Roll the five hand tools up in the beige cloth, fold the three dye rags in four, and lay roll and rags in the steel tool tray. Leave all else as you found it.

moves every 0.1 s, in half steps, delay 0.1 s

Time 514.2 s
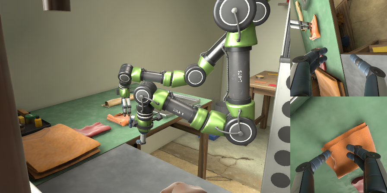C518 R471628575503599490530489405039t500471645i512527647m488527647e561571553 L488620492472571565529570435057t500538645i512464647m488463646e579592445

hold
hold
hold
R501498503
R500498507
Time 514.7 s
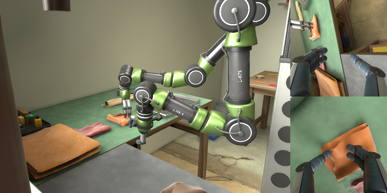C518 R471629574504599490530489405039t500471645i512527647m488527647e561572553 L488620492472571565529570435057t500538645i512464647m488463646e579592445

R496498512
R496498517
R494498520
R493498524501500503500
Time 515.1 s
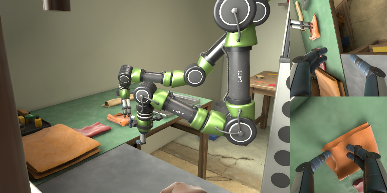C518 R471629576504599490530489405039t500471645i512527647m488527647e560571553 L488620492472571565529570435057t500538645i512464647m488463646e579592445

R493500524
R492500526
R492500526
R490500525
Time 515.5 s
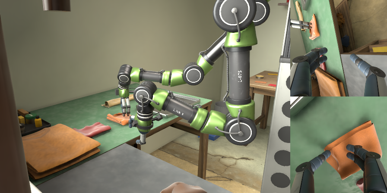C518 R469629580503599490530490405039t500471645i512527647m488527647e559569555 L488620492472571565529570435057t500538645i512464647m488463646e579592445

R494502523
R492500522
R495498518
R496498512
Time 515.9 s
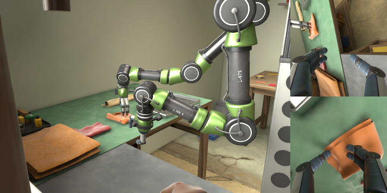C518 R468630584503599490530490405039t500471645i512527647m488527647e557567557 L488620492472571565529570435057t500538645i512464647m488463646e579592445

R500500507
hold
R502498501
hold
